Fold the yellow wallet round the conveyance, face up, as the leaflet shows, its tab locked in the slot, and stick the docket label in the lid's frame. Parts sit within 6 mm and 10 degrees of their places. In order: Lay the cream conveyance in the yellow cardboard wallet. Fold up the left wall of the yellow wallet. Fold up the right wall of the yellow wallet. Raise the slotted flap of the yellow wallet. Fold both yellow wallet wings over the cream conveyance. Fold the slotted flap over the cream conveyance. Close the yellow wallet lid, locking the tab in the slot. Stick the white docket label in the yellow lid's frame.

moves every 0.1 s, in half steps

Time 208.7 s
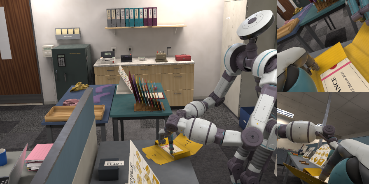C517 R577715705505561421460429442000t522542653i525571655m508554593e669692832 L540720666499600501544502410082t522509651i522367652m509446593e652677601

Rt499505500i500494500
Rt499505500 Li500506502
Rt501503499i501495499 Li500506502
Rt501507497i501492497m500500497 Li500506502
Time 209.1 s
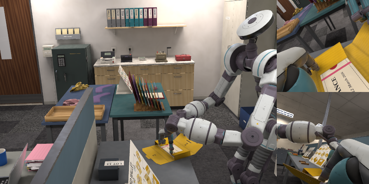C517 R577715705505561421460429443000t521545654i525567656m508554593e669692832 L540720666499600502544502410083t522510651i522368652m509446593e652677601

Rt501512495i502488495m500499496 Li500507502
Ri502487495
Rt501511497m501500496 Lt500499501i500508503
Rm501500496 L502522496
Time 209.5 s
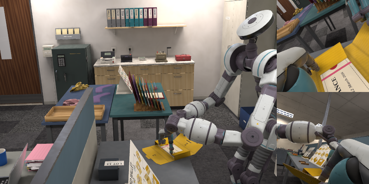C517 R577715705505561421459429443000t522546652i525566655m508553589e669692832 L540720666499600502544502410082t522510651i521369652m509446593e652677601

Rm500500496 Lt501499501
Rm500500496
hold
Rm500500496 Li501506502
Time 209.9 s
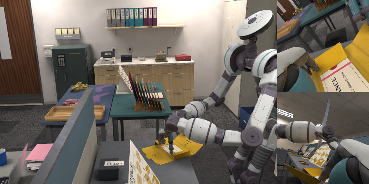C517 R577715705505561421459429443000t522547653i525567655m509554584e670692832 L540720666499600502544502410082t522510652i521370653m509446593e652677601

Lt501499500
Rm500501497
hold
hold
Rm500501499 Li501507502
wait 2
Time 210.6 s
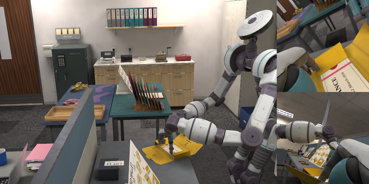C517 R577715705505561421459429443000t522547653i525567655m509556579e670692832 L540720666499600502544502410082t522510651i522370653m509446593e652677601

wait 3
Lt501499500
hold
Li501507502
Lt502499500i501508502
Li501509502
Li501510503
Li501510503
Li501511503
Li501511503
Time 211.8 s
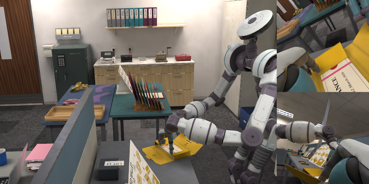C517 R577715705505561421459429443000t522547653i525567655m509556579e670692832 L540720666499600502544503410080t523510651i522375654m509446593e652677601

Li501511503
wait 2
Li500507501
Li500506501
Li500505501
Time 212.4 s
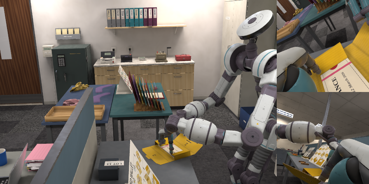C517 R577715705505561421459429443000t522547653i525567655m509556579e670692832 L540720666499600502544503410077t523510651i522380655m509446593e652677601

Lt502499501i500503501
hold
R496500498503500497500 Li501502500
R491490495511502491500 Lt503499500i501501500
R484482490520502486500 L502524496i501500500
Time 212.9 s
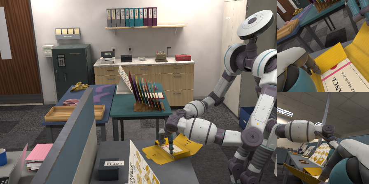C517 R576714704506563423457432441000t522547653i525567655m509556579e667690834 L540720666499600502544502410077t522509652i522379655m509446593e652677601

R476476486526504481500 Li501500500
R472476484528504480500 Lt504500500
R471474483528506480500e388416540
R469476484528508480500e397426522 Lt503500500i500501500
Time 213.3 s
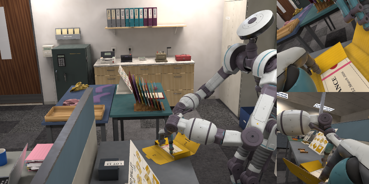C517 R572709702514575435446451431000t522546653i525566655m509556579e645675844 L540720666499600502544502410077t523509651i522378655m509446593e652677601

R465476482526508479500e415448500
R462478482527510476500 Li500502500
R460478479526512479500 L503524497i500503501
R457480478526512479500 Li500504501
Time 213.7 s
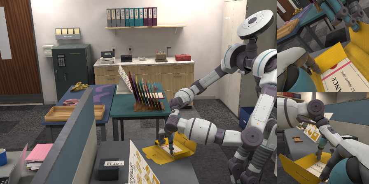C517 R565705698523583449435474428000t522545653i525565655m509556579e630667841 L540720666499600502544502410078t523510651i522378654m509446593e652677601

R454482478525510477500
R451484475524510478500
R451488475523508481500
R450490476520506484500 Li501504501
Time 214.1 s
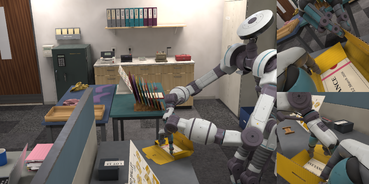C517 R557702694534586462428498431000t523545653i525565655m509556579e617666830 L540720666499600502544502410078t523510651i522378655m509446593e652677601

R455494480516506485500t499512496 Li501505501
R466498484511504488500
R480498491506502495500
Li500507502
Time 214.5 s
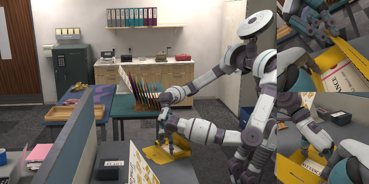C517 R550701691540586468426510434000t523545653i525565655m509556579e609665822 L540720666499600502544502410078t523510651i522378655m509446593e652677601

hold
hold
Li501506501
hold
Li501505501
Rt498512496
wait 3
Li501504501
hold
hold
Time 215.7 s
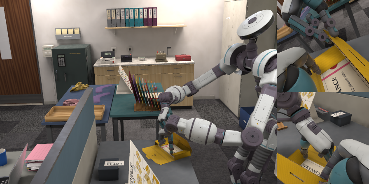C517 R550701691540586468426510434000t523545653i525565655m509556579e609665822 L540720666499600502544502410077t523510651i522379655m509446593e652677601

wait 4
Rt497512496
Li501503501
hold
hold
hold
Li501502500
Li500502500
Li500501500
hold
Li501502501
hold
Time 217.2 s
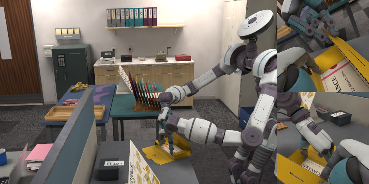C517 R550701691540586468426510434000t523545653i525565655m509556579e609665822 L540720666499600502544502410077t523509651i522378655m509446593e652677601

hold
hold
hold
Li500501500
hold
hold
Li501500500
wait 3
Rt496512496 Li500501500
hold
hold
R496502498500498500500t498507498i501494498 Li501502501
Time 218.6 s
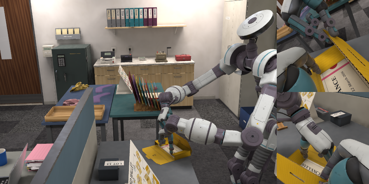C517 R550701691540586469426510434000t522545653i525565655m509556579e609665822 L540720666499600502544502410077t523509651i522378654m509446593e652677601

R496502498500498503500t500501500i500499500 Li501503501
R497500497495494509500t500499500i500501500
R499498496491488518500
R503496495488484523500t500500499i500501499
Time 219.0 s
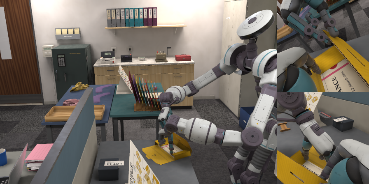C517 R550700690534588467429501429000t523542654i525567655m509556579e610665822 L540720666499600502544502410077t523510651i522379655m509446593e652677601

R505496493487484526500t500500499
R506496495487484529500t500498499i499504499
R506496495486482530500t500494500i499511500m500501504 Li500502500
R508498494484480528500t499491499i498516499m500500506
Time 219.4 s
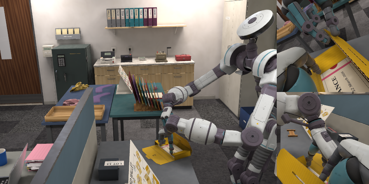C517 R551698689519590462441479422008t522537653i524574654m509556581e614667826 L540720666499600502544502410077t523510651i522378655m509446593e652677601

R509500495484482528500t499488499i498514500m500496507e516502520
R507500497487482529500t499490499i499507501m500499508e518500522 Li501503501
R507498497487482529500m500501505 Li501504501
R509500495484482528500t499497500m500502505 Li501505501
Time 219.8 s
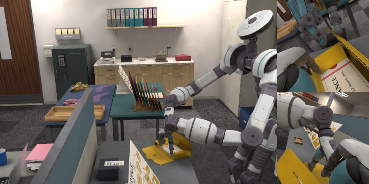C517 R553697688505589454459460418024t522525652i523584655m509555590e618667830 L540720666499600502544502410077t524510651i522378655m509446593e652677601

R512506498484482528500t499500500i500499500 Li500506502
R512506498486482527500t499502500 Li500508502
R510508497486482527500t499503501m500499501 Li501507502
R510512497486482527500t499504501 Li501505501
